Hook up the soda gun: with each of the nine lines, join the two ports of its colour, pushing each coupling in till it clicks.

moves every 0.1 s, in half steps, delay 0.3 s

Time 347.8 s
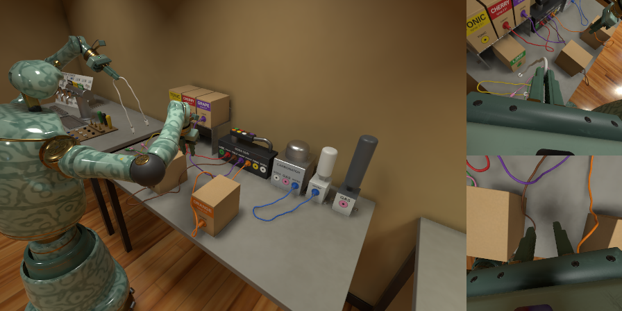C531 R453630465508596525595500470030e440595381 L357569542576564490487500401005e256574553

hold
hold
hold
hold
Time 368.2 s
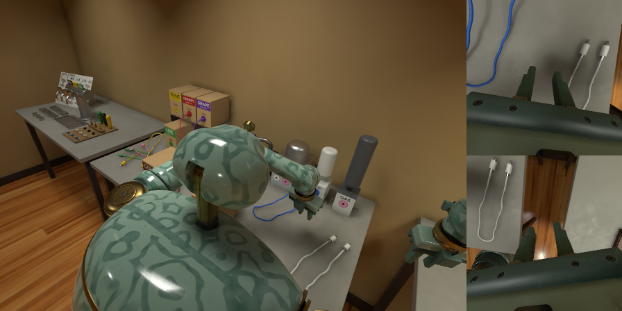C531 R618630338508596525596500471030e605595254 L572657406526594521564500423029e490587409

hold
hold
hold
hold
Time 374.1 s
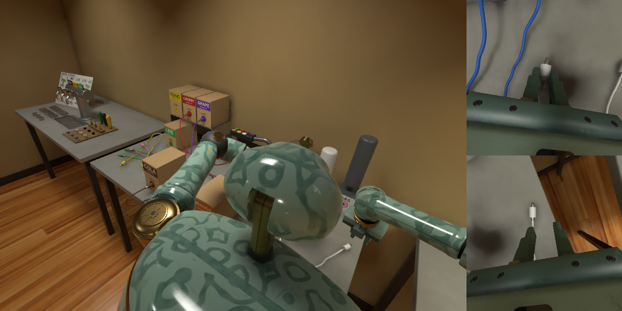C531 R606657377526594522566499425030e624593299 L571667419541586529558500419016e484589411

R497500502
hold
hold
R498506501503504494500
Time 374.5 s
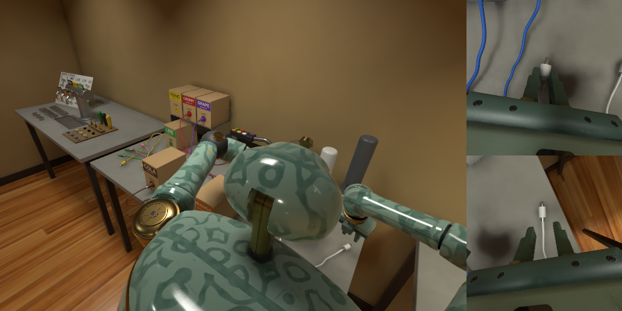C531 R603659382526594521562500421030e621594306 L571667419541586529558500419016e484589411

R498518504507510489500
R495534508511516484500
R496546509514520480500
R503552510511518479500
R512552512510514485500e481524527
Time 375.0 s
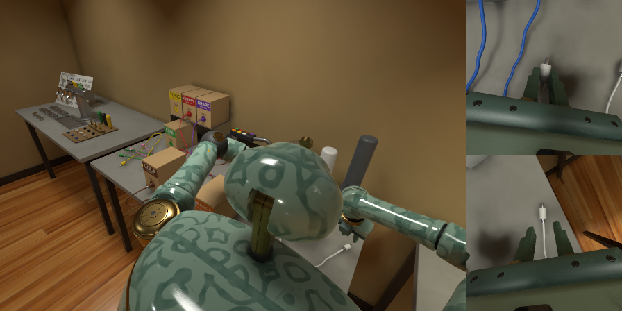C531 R603661382531592523559500419030e620594307 L571667419541586529558500419016e484589411

R519550512505508492500
R521540511
R518532508
R513524506
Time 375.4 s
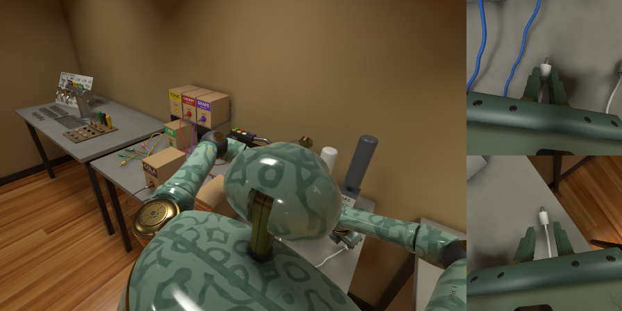C531 R604673385546585525548500412030e615599314 L571667419541586529558500419016e484589411

R508516505
R505508501
R502502499
hold
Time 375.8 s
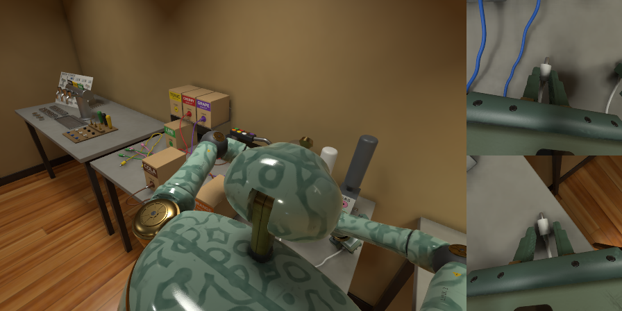C531 R608681387547585524547499412030e615605315 L571667419541586529558500419016e484589411

R499500498500500500470
hold
hold
hold
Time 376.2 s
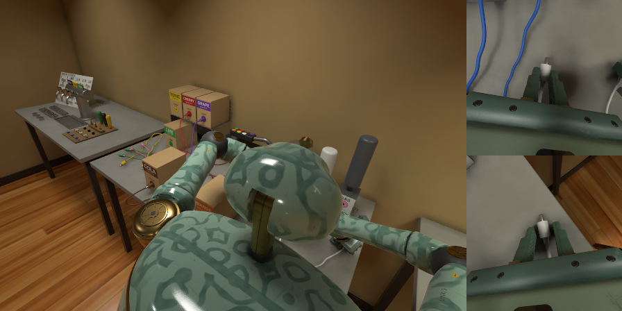C531 R608682387547585524547500412030e615606315 L571667419541586529558500419016e484589411

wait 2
R497490499 L493492500
R496480498 L484484500500496500500
R491462496499500503500 L468470500500492500500
R486446492499500505500 L454458501501490502500
R476426486496498509500 L439446503499488503500
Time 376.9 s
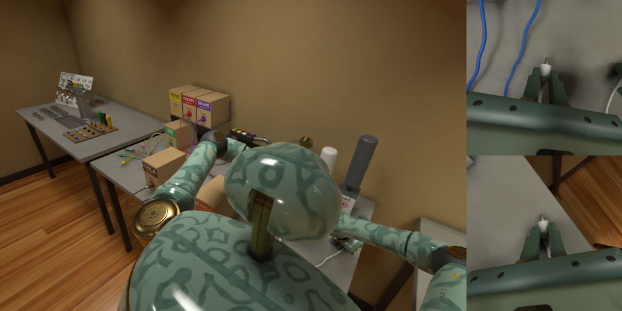C531 R608681387547585524547499412016e615605315 L571666419541586529558500419016e483589411

R470416481494494510500 L429440502498486501500
R466410478495486508500 L425436503498484501500
R464406475496478505500 L425434503499482503500
R463404473498468501500 L426432504501482502500e433452484
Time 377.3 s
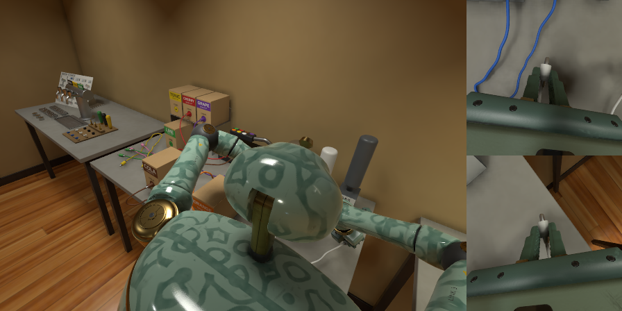C531 R605670386543587524548500412016e616598313 L561658419539586532564500423016e475582412

R465406472502464496500 L428436503501484502500e433458481
R470414473504464495500 L434442502499486503500e438466481
R475430478502470496500 L447454501498488501500e449488488
R482450485502478496500 L464468503498492501500e460502496
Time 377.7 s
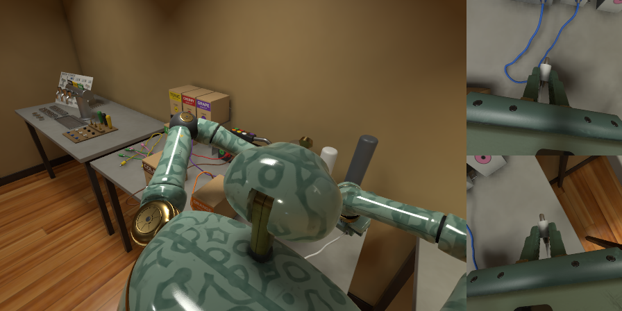C531 R598650380536589529561501421016e619586306 L545644420534586537573500432016e459572410

R488468491501486497500 L478480502500494500500e478506499
R495484496500492500500 L488490500
hold
L500498500
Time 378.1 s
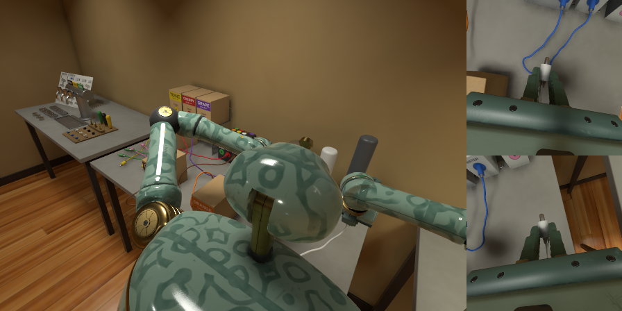C531 R592634376532587539578500437016e621579298 L534634421531587539579500438016e447569408

hold
hold
hold
hold
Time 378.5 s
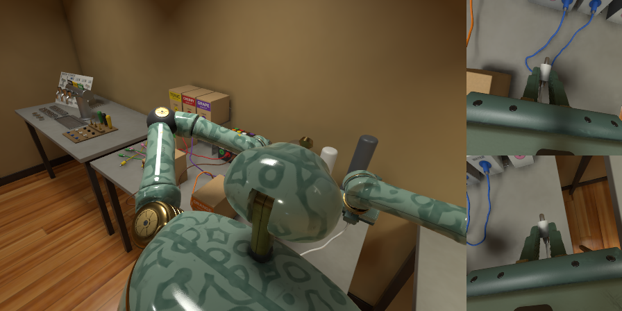C531 R592633375530587540580500440016e621579297 L532633421530587540579500439016e446569408

hold
B502506500
B506516500
B511526500
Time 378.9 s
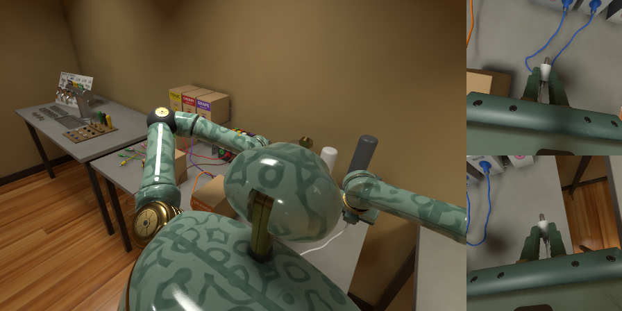C531 R592633375530587540580500440016e621579297 L532632421530587540579500439016e446569408

B515536500
B517544500
B519549499
B521551500
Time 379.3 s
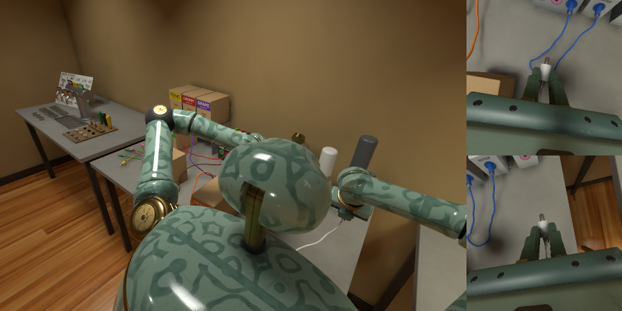C531 R588632381530586540580501440016e618579303 L529632426530586540580500439016e442569414

B521552500
B520549500
B518544500
B515538500
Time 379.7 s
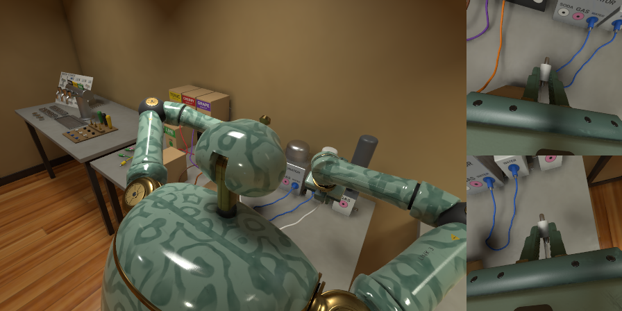C531 R577632400530586540580500439016e606579322 L517632446531586540579500439016e431569433

B511529499
B507518500
R501498495 L501496495501500502500
hold
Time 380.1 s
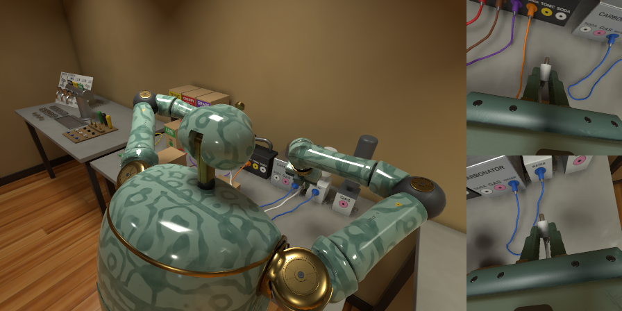C531 R566633419530587540580500439016e595579341 L506633464531587540579500439016e420569451

hold
hold
hold
hold
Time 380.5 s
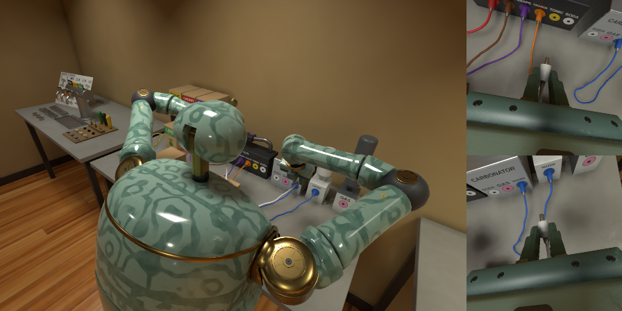C531 R563633423530587540580500439016e593579345 L504632468530587540579500439016e418569455

hold
hold
hold
hold
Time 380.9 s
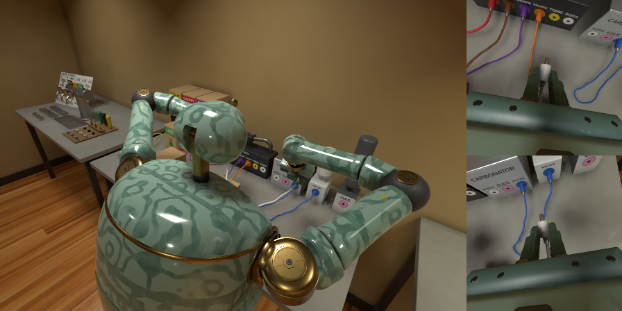C531 R563633423530587540580500439016e593579345 L504633468530587540579500439016e418569455

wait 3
R497504502 L507506500
R495508503 L515514502
R491512505 L529528506502500499500
R491516508502500499500 L541540511
R488522512 L553552515502502496500
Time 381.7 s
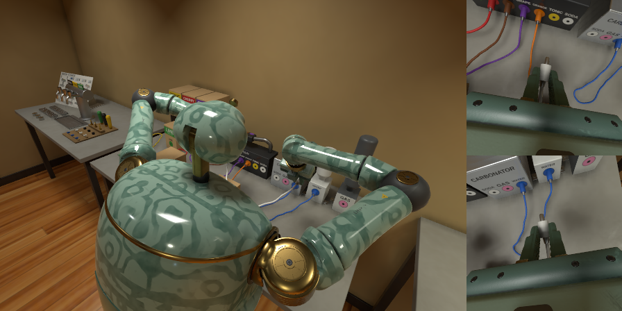C531 R563633423530586540580500439016e593579345 L504633468530587540579500439016e419569455

R485526514502500499500 L563560516504502495500
R481530516503500498500 L567564519
R480536517 L565564520503500498500
R478538518502500499500 L555558523502500496500
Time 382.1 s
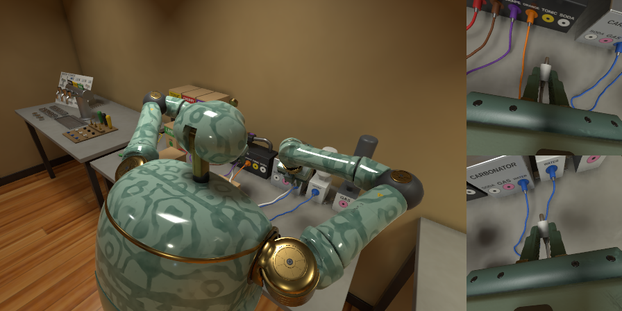C531 R561637425531586541579500439016e592581348 L513642471531586541579500439016e428573458

R478536518502500499500 L547554524502502496500
R481532516503500498500 L537550527
R485528514 L531546528
R488522512502500499500 L522538526e530528499
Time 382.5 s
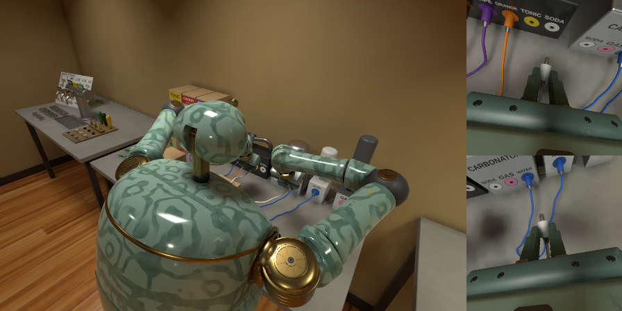C531 R557645429532585542579500439016e589584355 L527655475532585542579500439016e443582460

R489518509 L517530520
R490512506 L509520515
R493508504502500499500 L506512510
R496504500
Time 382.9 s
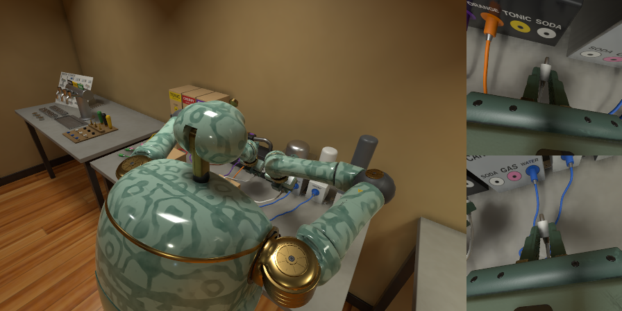C531 R553651432533584543579500439016e587588359 L534666481533584542579500439016e451590460

L500500500
hold
hold
L503498517502500499500
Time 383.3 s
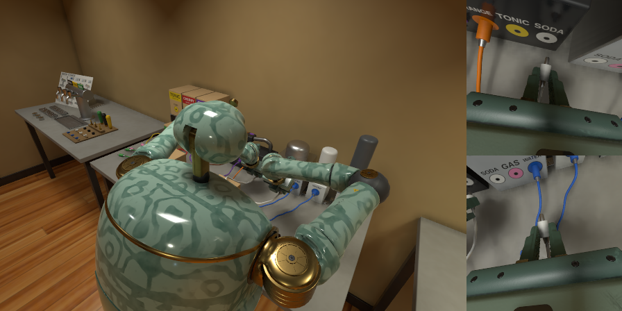C531 R552654433533584543579501439016e586590361 L536669484533584542579500439016e453593460

L507498531
L507498528
L509498520
L510498513
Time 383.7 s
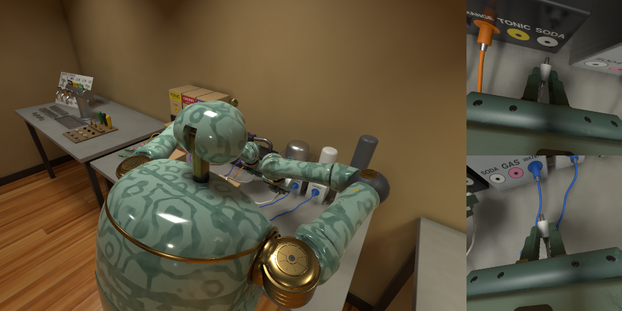C531 R552653433533584543579501439016e586590361 L537669486533584543579500439016e453593460

L511498510
L509498511
L508498509
L504498507
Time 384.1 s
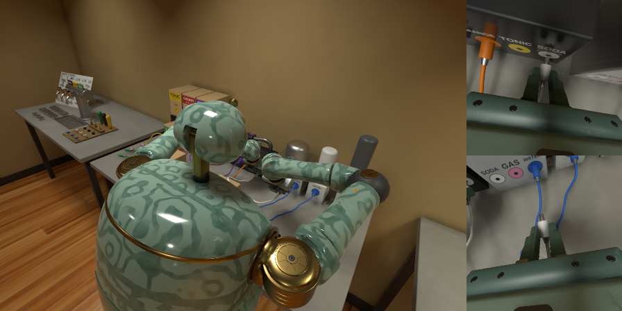C531 R552653433533584543579501439016e586590361 L539669491533584543579500439016e454595460

L503498505
hold
hold
L505498509
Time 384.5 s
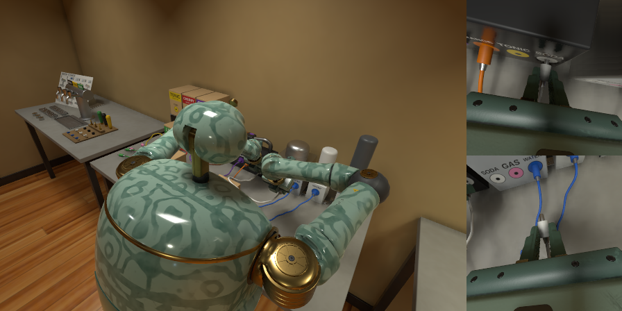C531 R552653433533584543579501439016e586590361 L540669492533584543579500439016e456596459

L511498514
L513498518
L515498521
L514498520
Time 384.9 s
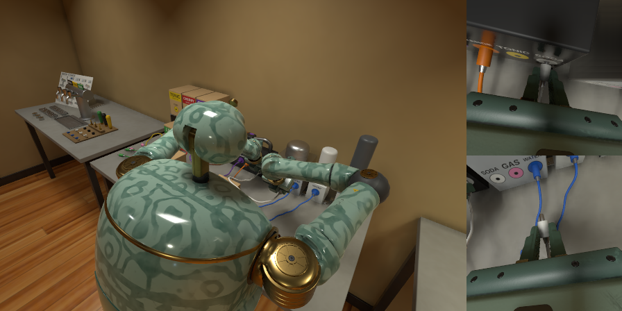C531 R552653433533584543579501439016e586590361 L540669493533584542579500439016e456596459

hold
hold
L502498508
L497498499
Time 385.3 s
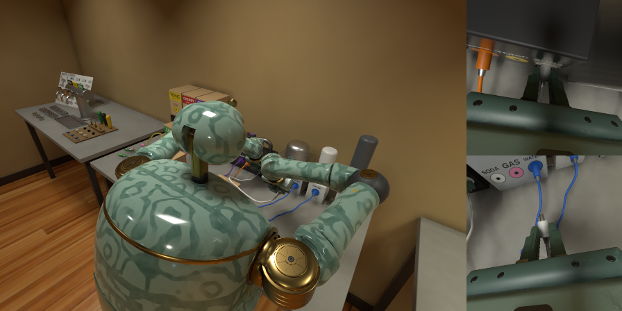C531 R551653433533584544579501439016e586590361 L541669494532585542579500439016e458597459

R501500502 L496498498
L498498497
hold
hold
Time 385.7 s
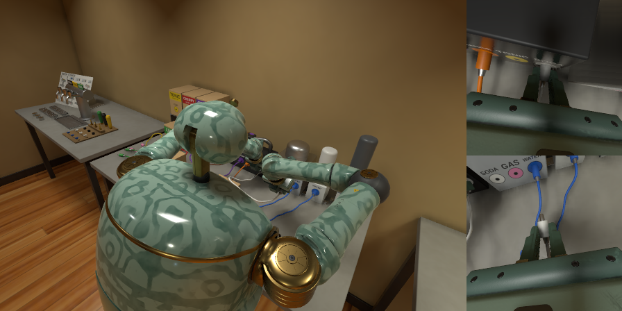C531 R552654433533584543579501439016e586590361 L541669494533584543579500439016e457597459

L498498497500500500512
hold
L499498498
hold
L500500500
